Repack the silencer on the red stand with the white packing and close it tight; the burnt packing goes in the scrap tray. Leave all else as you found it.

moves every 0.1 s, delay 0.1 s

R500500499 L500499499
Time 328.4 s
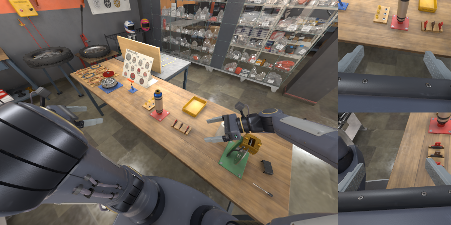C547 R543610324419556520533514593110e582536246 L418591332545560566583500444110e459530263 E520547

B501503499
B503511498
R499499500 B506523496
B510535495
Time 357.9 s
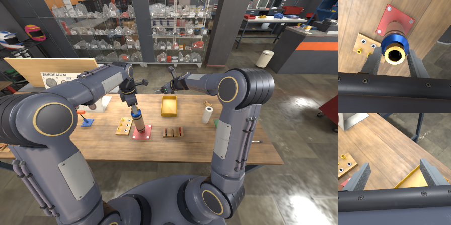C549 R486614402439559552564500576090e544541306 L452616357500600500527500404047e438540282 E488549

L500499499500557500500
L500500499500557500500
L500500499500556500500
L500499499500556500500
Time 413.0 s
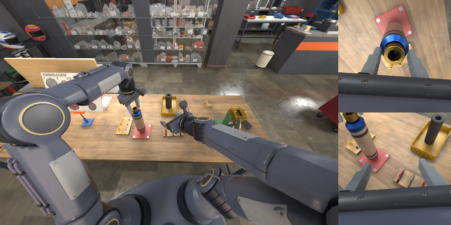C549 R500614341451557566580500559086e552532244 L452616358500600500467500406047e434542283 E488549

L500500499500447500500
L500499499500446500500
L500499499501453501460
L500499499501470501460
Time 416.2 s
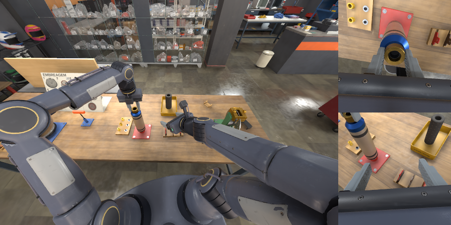C549 R500614341451557566580500559086e552532244 L452617358500600500600500492035e411555291 E488549

L499499499500514500500
hold
hold
hold
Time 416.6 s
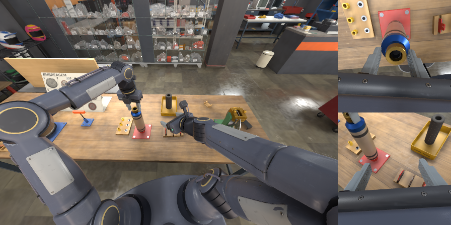C549 R500614341451557566580500559086e552532244 L451617358500600500598500480047e411556291 E488549

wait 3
L501500499
L502500499
hold
hold
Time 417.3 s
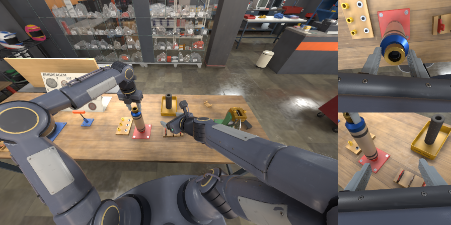C549 R500614341451557566580500559086e552532244 L452617358500600500598500480047e411556292 E488549

hold
L500499499501477500500
L500499499501454500500
L500498498500445500500
L500499499500444500500
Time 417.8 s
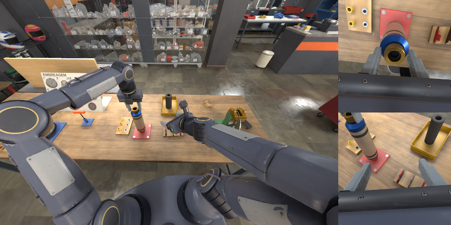C549 R500614341451557566580500559086e552532244 L452617358500600500599500512047e412554290 E488549

L500499499500443500500
L500499499500444500500
L501499499500443500500
L500499499500443500500
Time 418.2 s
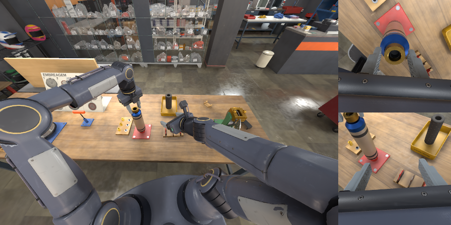C549 R500614341451557566580500559086e552532244 L452617358500600500559500581047e416550289 E488549

L500499499501443500500
L500499499501445500500
L501499499500445500500
L500499499500443500500e507497499
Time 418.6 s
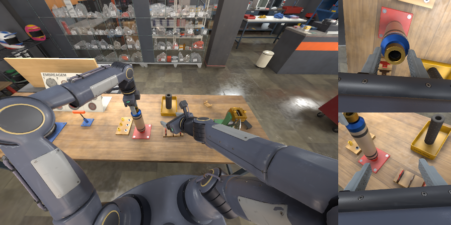C549 R500614341451557566580500559086e552532245 L452617358500600500470500595047e422546286 E488549

L500499499500444500500
L500499499500444500500
L500499499500443500500
L500499499500443500500
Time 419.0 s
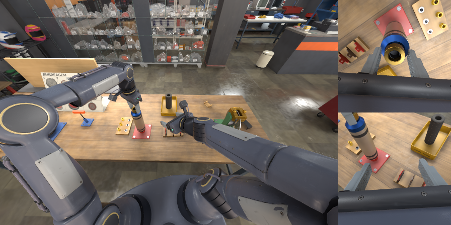C549 R500614341451557566580500559086e552532244 L452616358500600500410500543047e425545285 E488549

L500500499500443500500
L500499499500443500500
L500499499501443500500
L501499499501443500500
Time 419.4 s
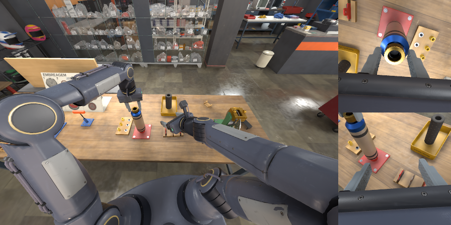C549 R500614341451557566580500559086e552532244 L452616358500600500408500462047e430543284 E488549

L500500498500444500500
L500499499500443500500
L500499499500443500500
L500499499500445500500
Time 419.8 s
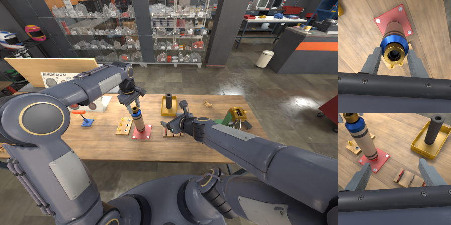C549 R500614341451557566580500559086e552532244 L452616358500600500457500410047e434542283 E488549

L500500499501445500500
L500499499501447500460
L500499499500462500460
L500499499500485500460
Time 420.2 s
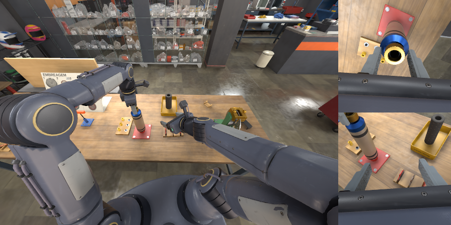C549 R500614341451557566580500559086e552532244 L452616358500600500535500406047e439540282 E488549

L500500499500517500500
L500499499500542500463
L500499499500555500500
L500499499500557500500
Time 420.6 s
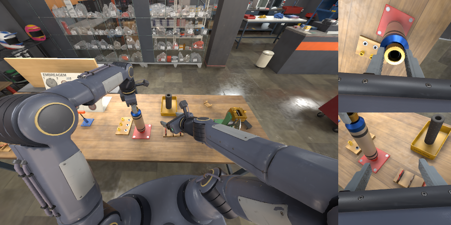C549 R500614341451557566580500559086e552532244 L452616358500600500510500400036e437541283 E488549

L500499499500557500500
L500499499500557500500
L500499499500556500500
L500499499500557500500
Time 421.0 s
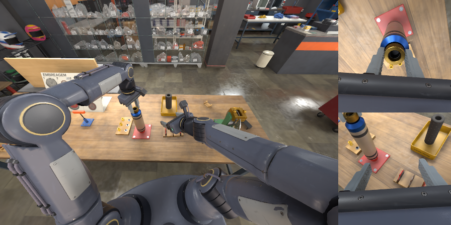C549 R500614341451557566580500559086e552532244 L452616358500600500433500426036e432542283 E488549

L500499499500556500500
L500499499500556500500
L500499499500556500500e487506505
L500499499500557500500
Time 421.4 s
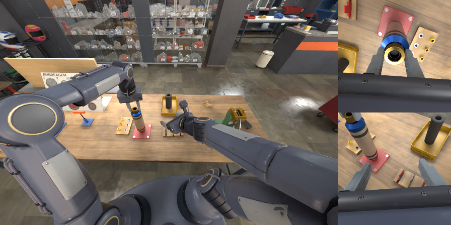C549 R500614341451557566580500559086e552532244 L452617358500600500401500488036e428543284 E488549

L500499499500557500500
L500499499500557501500
L500499499500557501500
L500499499500557500500
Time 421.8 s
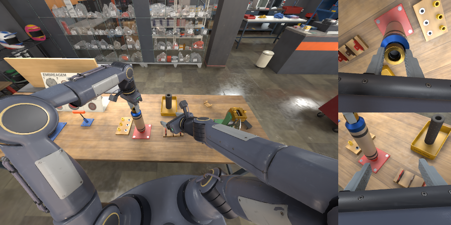C549 R500614341451557566580500559086e552532244 L452617358500600500424500565036e423546286 E488549

L501499499500556500500
L501499499500557500500
L501499499500557500500
L501499499500556500500
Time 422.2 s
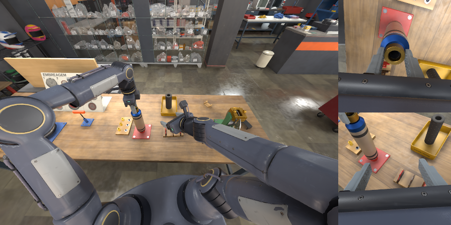C549 R500614341451557566580500559086e552532244 L452617358500600500509500600036e418549288 E488549

L501499499500556500500
L501499499500558500500
L500499499500557500500e488510505
L500499499500557500500
